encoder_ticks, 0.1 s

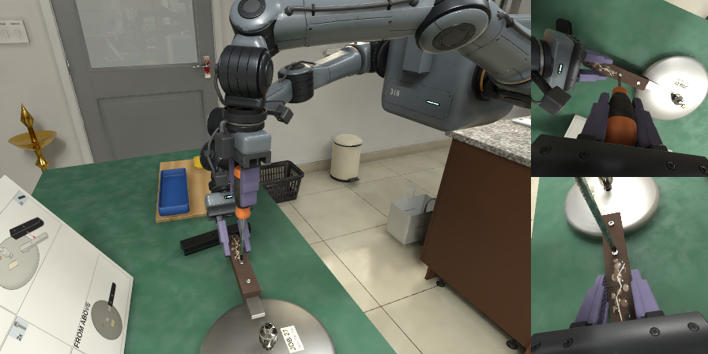R joints 80 -7 -94 27 -48 31 -130, 664 132 55, 8 70 -71, 99 -11 0, 33. L joints 115 7 -131 49 -75 41 137, 661 178 212, 5 -1 -100, -11 99 -1, 30. Torso joints 393. Base. Camera 827 650 499, -36 -81 -45, -91 41 0
2963,1964,975,2354,1506,2399,564,33,3354,2124,558,2610,1200,2515,3603,30,393,0,0,2048

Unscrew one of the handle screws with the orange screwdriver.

2963,1963,974,2352,1507,2401,564,0,3379,2120,504,2643,1258,2555,3352,0,393,0,0,2048
